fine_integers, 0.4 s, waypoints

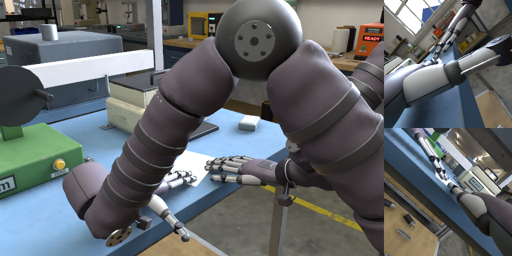R 481 198 820, 39 9 -92, 82 42 39, 31, tips 62 118 83, 27 159 110, 4 171 116, -18 161 111, -41 136 96. L 491 407 823, 24 -24 -94, -45 83 -33, 114, tips 138 6 31, 26 -162 106, 3 -174 112, -18 -162 110, -41 -135 98. Camera -102 598 1300, 85 -38 -37, -41 -91 0
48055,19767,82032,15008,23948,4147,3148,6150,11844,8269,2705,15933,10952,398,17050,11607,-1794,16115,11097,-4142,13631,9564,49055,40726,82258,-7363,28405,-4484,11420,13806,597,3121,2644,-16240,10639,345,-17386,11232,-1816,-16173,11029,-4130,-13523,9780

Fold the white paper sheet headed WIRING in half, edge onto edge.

47875,19565,81375,15108,24135,3678,1685,6156,11848,8275,2765,15042,11899,414,16662,12065,-1828,16082,11129,-4145,13631,9646,49008,40803,81940,-7362,28533,-4147,11420,13800,618,3117,2687,-15933,11022,384,-17084,11602,-1828,-16083,11129,-4174,-13605,9630
